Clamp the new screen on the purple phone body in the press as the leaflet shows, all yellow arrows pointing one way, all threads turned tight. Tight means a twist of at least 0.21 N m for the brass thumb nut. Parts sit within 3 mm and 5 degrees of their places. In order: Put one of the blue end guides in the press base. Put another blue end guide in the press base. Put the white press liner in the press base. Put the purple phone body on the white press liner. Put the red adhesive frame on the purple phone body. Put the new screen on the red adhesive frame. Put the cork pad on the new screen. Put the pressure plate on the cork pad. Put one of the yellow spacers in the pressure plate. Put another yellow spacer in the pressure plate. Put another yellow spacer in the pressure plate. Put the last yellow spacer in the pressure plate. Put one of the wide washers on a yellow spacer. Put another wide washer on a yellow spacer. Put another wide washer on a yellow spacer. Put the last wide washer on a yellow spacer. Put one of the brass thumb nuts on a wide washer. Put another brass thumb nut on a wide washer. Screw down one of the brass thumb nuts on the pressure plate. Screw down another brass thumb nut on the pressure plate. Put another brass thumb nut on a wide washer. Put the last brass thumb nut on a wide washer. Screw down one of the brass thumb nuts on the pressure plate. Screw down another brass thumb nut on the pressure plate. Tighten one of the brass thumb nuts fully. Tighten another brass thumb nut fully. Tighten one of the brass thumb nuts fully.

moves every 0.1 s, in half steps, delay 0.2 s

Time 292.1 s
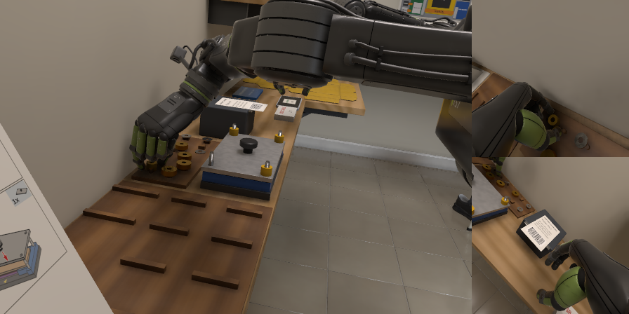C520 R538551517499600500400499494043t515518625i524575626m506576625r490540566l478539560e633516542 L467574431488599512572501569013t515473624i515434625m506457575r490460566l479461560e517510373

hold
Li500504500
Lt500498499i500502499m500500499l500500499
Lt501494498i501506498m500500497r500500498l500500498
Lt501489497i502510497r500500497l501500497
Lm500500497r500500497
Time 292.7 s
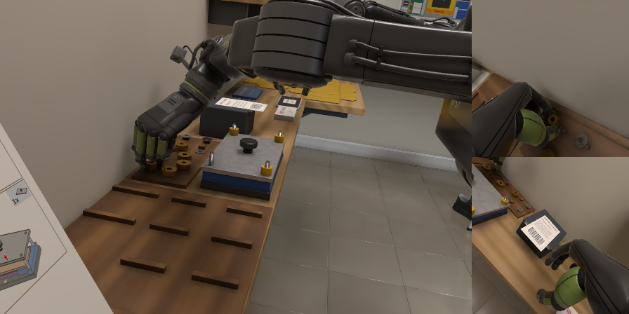C520 R538551517499600500400499494043t515518625i524575626m506576625r490540566l478539560e633516542 L467574431488599512572501569006t515468624i515438625m506456574r490460566l478461559e517510373

Lm500500497r500500497l501499497
Li501510497m500500497r500500497
Lm500500497r500500497l500500498
Lm500500497r500500497l500500498
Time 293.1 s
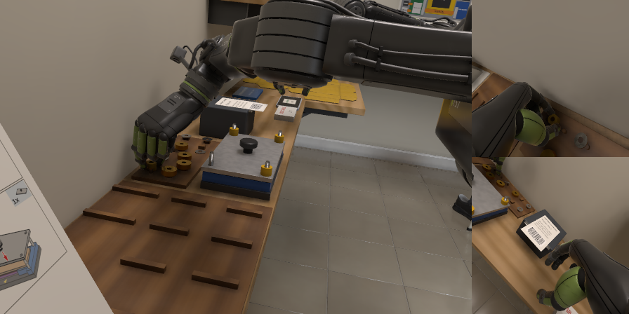C520 R538551517499600500400499493043t515518625i524575626m506576625r490540566l478539560e633516542 L467574431488599512572501569004t515466624i516438625m506456570r490460562l479460556e517510373

hold
L503494497t501490497m500500497r500499497l500499498
L503480497
L504466496501504501500m500500497l500499498
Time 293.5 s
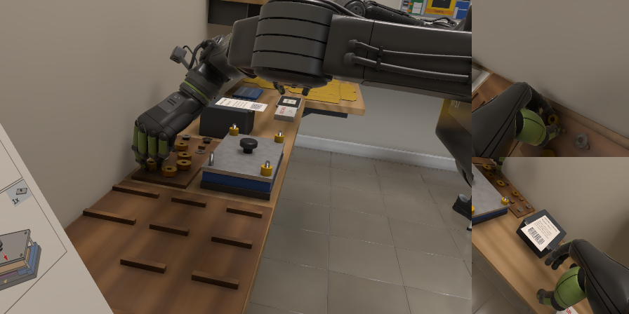C520 R538551517499600500400499493043t515518625i524575626m506576625r490540566l478539560e633516542 L467574431488599512572501569004t515466624i516439625m507456567r490460559l479460554e517510373

L521460490501522501500
L544458481500546500500m500499498r500499499l500499499
L565458474500566500500e498456398
L577460469500578500500e507456387
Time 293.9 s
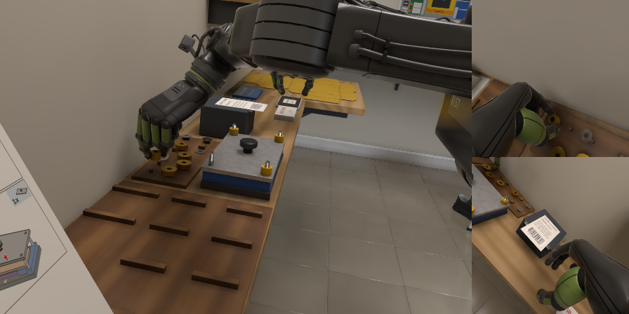C520 R537551517499600500400499493043t515518625i524575626m506576625r490540566l478539560e633516542 L472566429490599514583501556004t515466624i516439625m507456564r490459557l478459551e516505364

L583462469499582499500r499499499
L577466472500580497500
L559478479501562499500
L539490485501542499500
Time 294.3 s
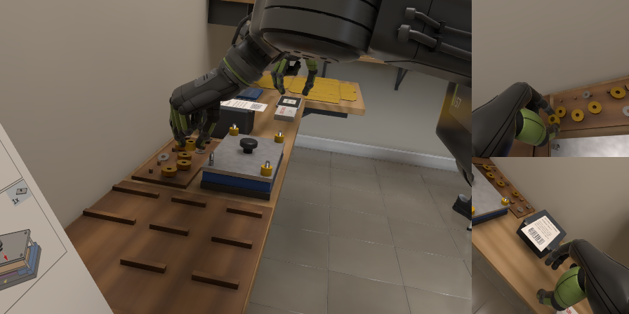C520 R538551517499600500400499493043t515518625i524575626m506576625r490540566l478539560e633515542 L487559424498599517600501507005t515466624i516439625m507455563r490458556l478458551e517498345

L520498491500522500500
hold
hold
hold
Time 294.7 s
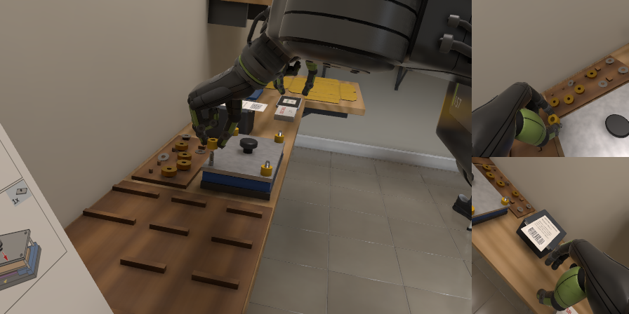C520 R538551517499600500400499493043t515518625i524575626m506576625r490540566l478539560e633515542 L494558422503599517598501480005t515466624i516439625m507455563r490458556l478458551e520498333

hold
L503502497
L503506497
L501508499
L500508497
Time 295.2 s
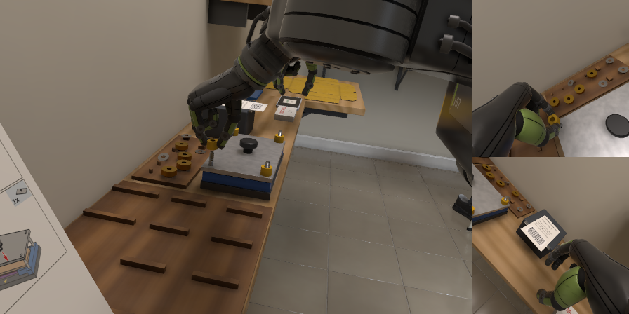C520 R538551517499600500400499494043t515518625i524575626m506576625r490540566l478539560e633515542 L494558422503599517598500481005t515466624i516439625m507455563r490458556l478458551e520498333

L501508499
L501508499
L501508499e499502501
L501508496e500498500
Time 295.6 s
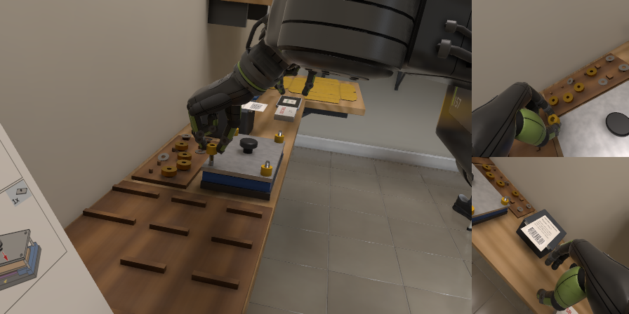C520 R538551517499600500400499493043t515518625i524575626m506576625r490540566l478539560e633515542 L494560422503599517598500481005t515466624i516439625m507455563r490458556l478458551e520500333

L501508496
L501506499
L501504499
L501502499
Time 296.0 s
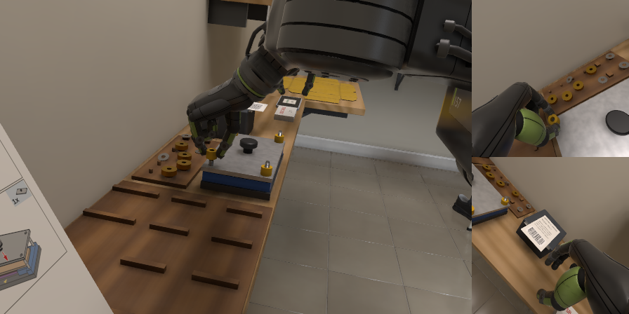C520 R538551517499600500400499493043t515518625i524575626m506576625r490540566l478539560e633515542 L494562421503599517598500481005t515466624i516439625m507455563r490458556l478458551e520500333

hold
L501500496
hold
L501500499
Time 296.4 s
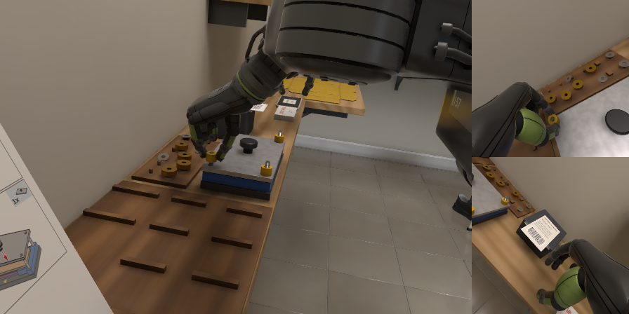C520 R538551517499600500400499493043t515518625i524575626m506576625r490540566l478539560e633515542 L494563422503599517598500481005t515466624i516439625m507455563r490458556l478458551e520501333

L501502501
L501504499
L501506496
L501506496
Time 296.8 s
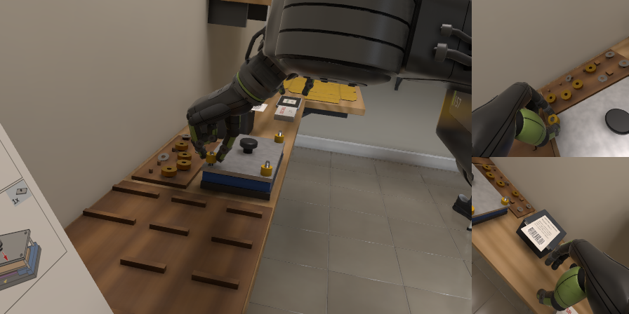C520 R538551517499600500400499494043t515518625i524575626m506576625r490540566l478539560e633515542 L494564422503599517598500481005t515466624i516439625m507455563r490458556l478458551e520501333

hold
L501500499
hold
hold
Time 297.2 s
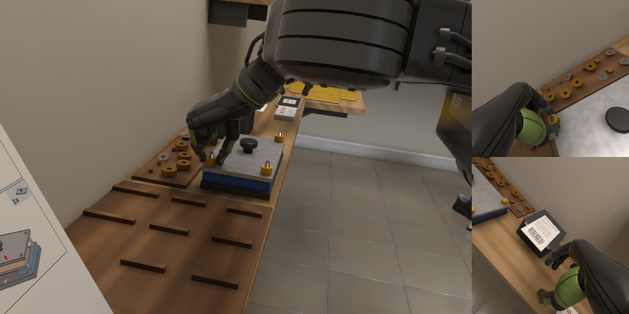C520 R538551517499600500400499494043t515518625i524575626m506576625r490540566l478539560e633515542 L494565421503599517598500481005t515466624i516439625m507455563r490458556l478458551e520502333

Lt500492498i501507498r500499500
Lt500497499i500503499r500499500
Lt500501500i500499500r500501500
Lt500503500i500497500r500501500
Lt500504500i500496500
hold
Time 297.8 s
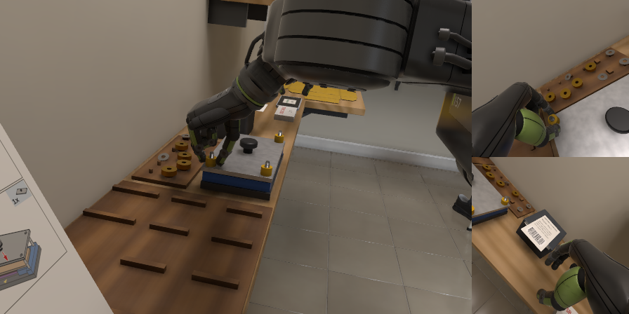C520 R538551517499600500400499494043t515518625i524575626m506576625r490540566l478539560e633515542 L494565422503599517598500481007t515468624i515437625m507455563r490458556l478458551e520502333

Lt500504500m500501503r500501502l500501502
Li500499500m500501507r500501504l501502503
Lm500502507l501502505
Lm500500506r500501506l500500504
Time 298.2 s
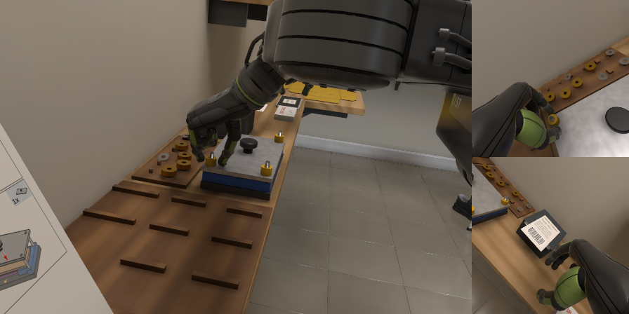C520 R538551517499600500400499494043t515518625i524575626m506576625r490540566l478539560e633515542 L494565422503599517598500481012t515472624i515434625m507456565r490459557l478459552e520502333

Lm500500505l500500503
Lm500500502r500500504l500500503
Lm499500502r500500502
L501496501r500500502
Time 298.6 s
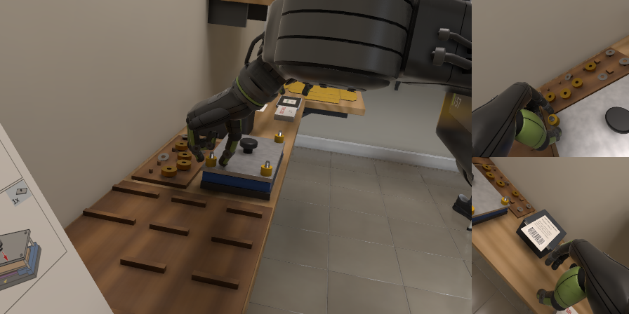C520 R538551517499600500400499493043t515518625i524575626m506576625r490540566l478539560e633515542 L494565422503599517598500481013t515473624i515433625m507457573r490460564l478460557e520502333

L496490521496500504500
L489482545490500507500l501501501
L477476567483500509500
L463474576480500512500e489474606
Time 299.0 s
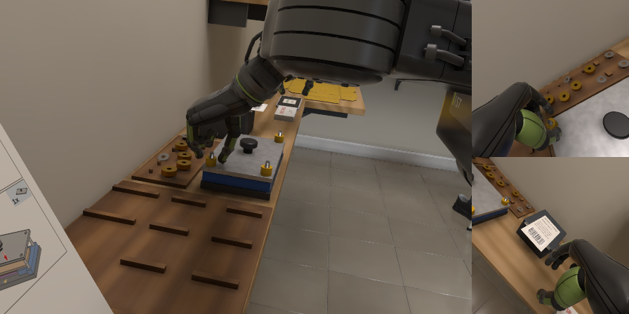C520 R538551517499600500400499493043t515518625i524575626m506576625r490540566l478539560e633515542 L493564425501599515598502481013t515473624i515433625m506457574r490460566l478460559e519501336

L460476567485500510500e497474595
L467482549490498507500e501488568
L482488521496498504500
L494494503
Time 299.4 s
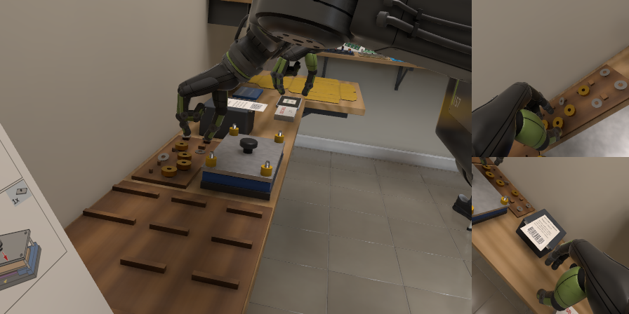C520 R538551517500600500400499494043t515518625i524575626m506576625r490540566l478539560e633515542 L485560439495600502598506480013t515473624i516433625m506457574r490460566l479461560e517497356

hold
hold
Li499499500
Lt515495500i499488501m500500506r500500501
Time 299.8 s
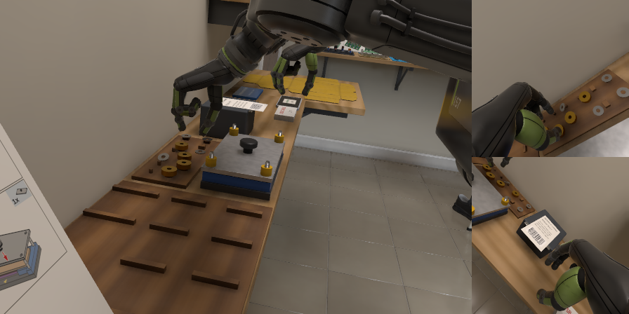C520 R538551517499600500400499493043t515518625i524575626m506576625r490540566l478539560e633515542 L483559441493600501598507481013t515473624i516433625m506457574r490460566l479461560e517496361

Lt539477493i499462497m499489532r500499517l500501504
Lt549458478i505441484m498447551r496473548l496492529
Lt536444462i508443476m498403529r492421546l488458544
Lt503442456i508467480m500403495r493402515l479424524
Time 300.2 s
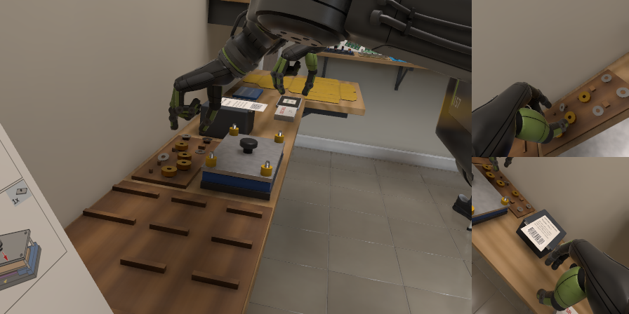C520 R538551517499600500400499494043t515518625i524575626m506576625r490540566l478539560e633515542 L483559441493600501598507481016t542461622i514408625m505454595r490461577l479462563e517496361

Lt490462470i507486489r496424484l484425496
Lt489484488i504496496m501489492r501476488l494461487
L496494499t495499501i500506506m500498497r501496497l500489492
Lt497513509i492536523m499531509r501521513l500505504
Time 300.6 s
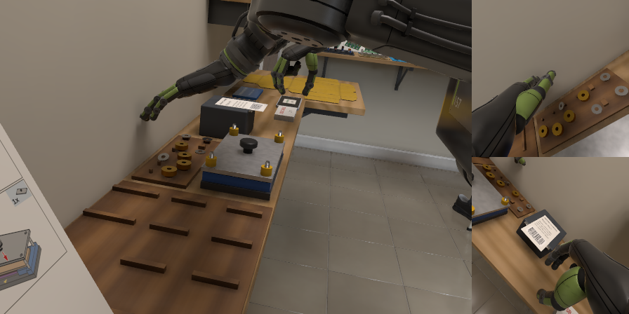C520 R538551517499600500400499494043t515518625i524575626m506576625r490540566l478539560e633515542 L484559441494600501598506481022t561399575i524362603m504362616r482362604l459384593e517497361

Lt490527513i491567525m500578495r504571508l506539514
Lt479540508i495575514m502588464r506593474l515573495
Lt468545498i500555501m503558454r506568452l517569466
Lt476531493r503526457l505538460
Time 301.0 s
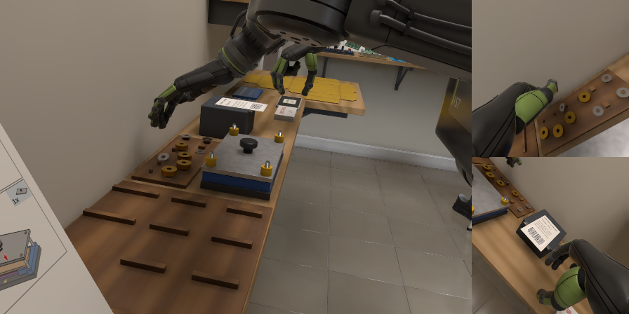C520 R537551517499600500400499494043t515518625i524575626m506576625r490540566l478539560e633515542 L483559441494600501598507481000t551416587i516410628m503420621r486413620l464406604e517496361

Li500509498r501504482l505509475
Lt494503495i500505498m500501494r500501493l503500493
L496500499t497502498i500503499m500500495r500500495l501500495
L473510505r500500497
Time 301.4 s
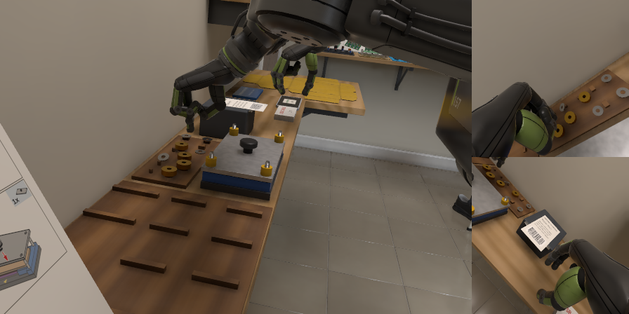C520 R538551517499600500400499493043t515518625i524575626m506576625r490540566l478539560e633515542 L483559441493600501598507481000t524454582i517449626m506457579r490460570l477462564e517496361

L451520508i500501500
L446532509t499501500i500501500
L453534508
L475522503
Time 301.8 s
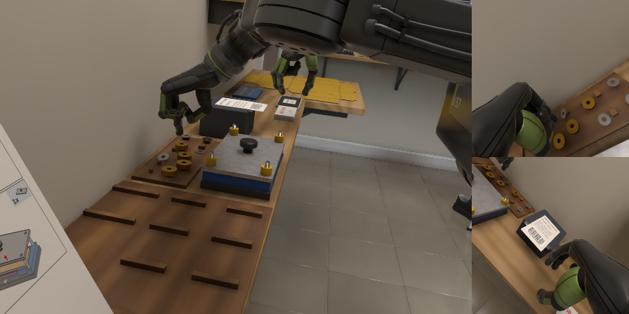C520 R538551517499600500400499494043t515518625i524575626m506576625r490540566l478539560e633515542 L476562443494600501598506481000t521455581i517452625m506457574r490460566l477462560e517499362

L493504499
hold
hold
L501498499
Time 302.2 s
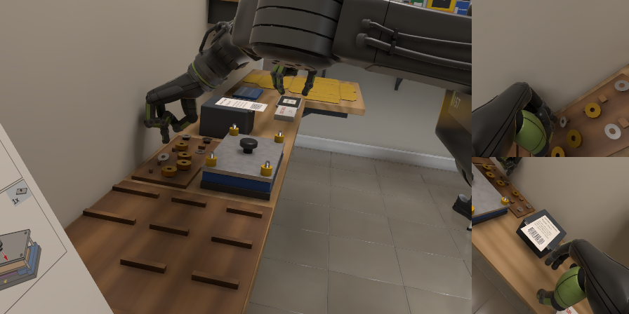C520 R538551517499600500400499493043t515518625i524575626m506576625r490540566l478539560e633515542 L471566443493600501598507481000t521456581i517452625m506457574r490460566l477462560e516503365

hold
L501504499
L501514499
L501522499e500506508
L501524499
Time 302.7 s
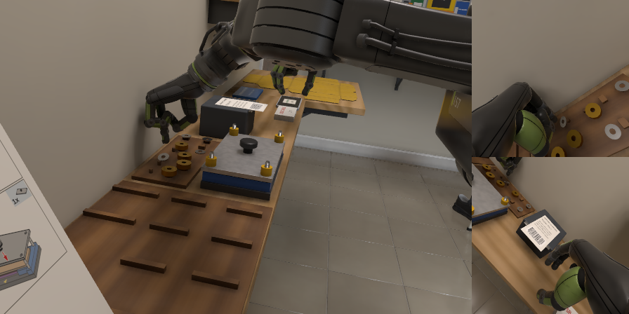C520 R538551517499600500400499494043t515518625i524575626m506576625r490540566l478539560e633515542 L471567444493600501598507481000t521456581i517452625m506457574r490460566l477462560e516504365

L501518499499500501500
hold
L503500497
hold
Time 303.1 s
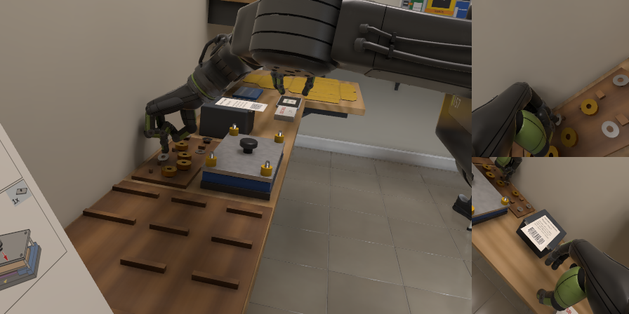C520 R538551517499600500400499494043t515518625i524575626m506576625r490540566l478539560e633516542 L471572444493600501598507481000t521456581i517452625m506457574r490460566l477462560e516505366

hold
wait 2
L501502499
L501508499
L503510497
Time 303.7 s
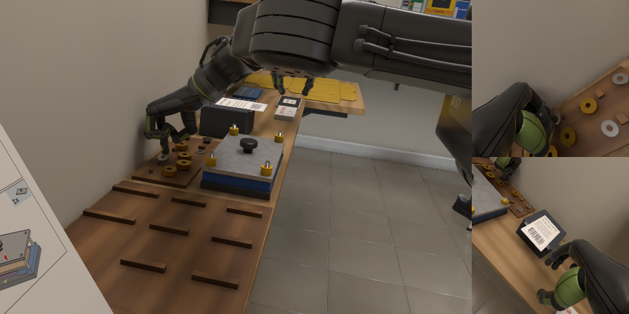C520 R538551517499600500400499493043t515518625i524575626m506576625r490540566l478539560e633516542 L471572444493600500598507481000t521456581i517452625m506457574r490460566l477462560e516506366

L501508496
L500508497
L501496499
hold
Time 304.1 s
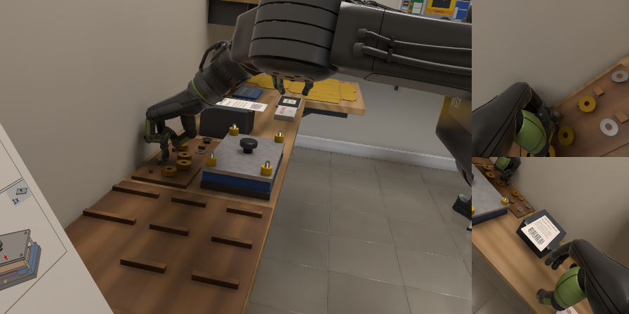C520 R538551517499600500400499493043t515518625i524575626m506576625r490540566l478539560e633515542 L471574443493600501598507481000t521456581i517453624m506457574r490460566l477462560e516507366

hold
Li500499500
hold
hold
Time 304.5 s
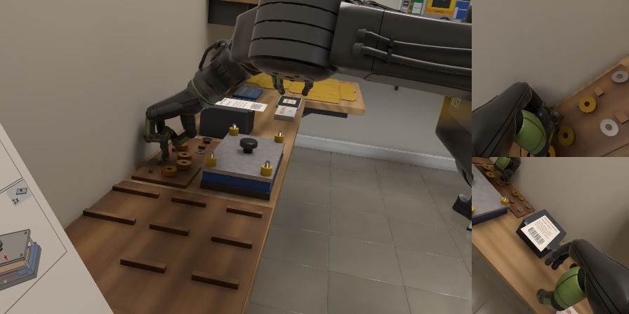C520 R537551517499600500400499494043t515518625i524575626m506576625r490540566l478539560e633515542 L471574444493600500598507481000t521456581i517453624m506457574r490460566l477462560e516507366

L501500499
L501502496
L501506493501502499500
L503506491
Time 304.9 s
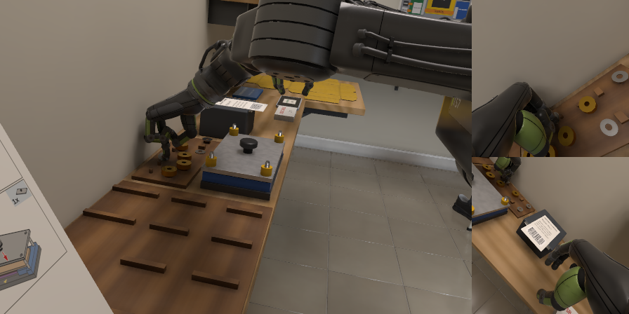C520 R538551517499600500400499493043t515518625i524575626m506576625r490540566l478539560e633515542 L471574444493600500598507481000t521456580i518454624m506457574r490460566l477462560e516507366

L504504490i499496501
L508502491500498500500i499497501
L513502496
L516498501i499497501
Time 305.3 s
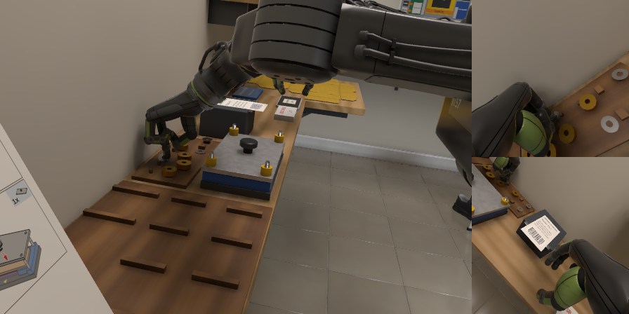C520 R538551517499600500400499494043t515518625i524575626m506576625r490540566l478539560e633515542 L472574443493600501598507480000t521456580i518454624m506457574r490460566l477462560e516507365

L514498503
L511500505
L510500510
L509500511i500501500
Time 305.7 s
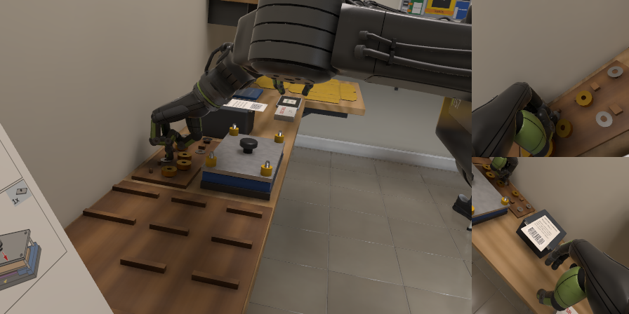C520 R538551517499600500400499493043t515518625i524575626m506576625r490540566l478539560e633515542 L474575443493600501598507481000t521456581i517451625m506457574r490460566l477462560e516507364

L509500511
L506498511
L504498513
L502500510
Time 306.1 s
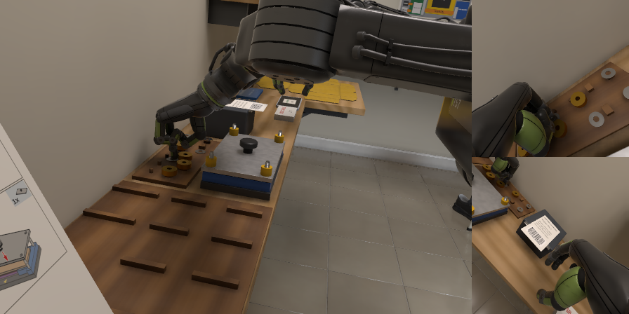C520 R538551517499600500400499493043t515518625i524575626m506576625r490540566l478539560e633516542 L476575445493600501598507481000t521456581i517452625m506457574r490460566l477462560e516507367

L502500510i500501500
L504500510
L509500508
L510500507i500499500
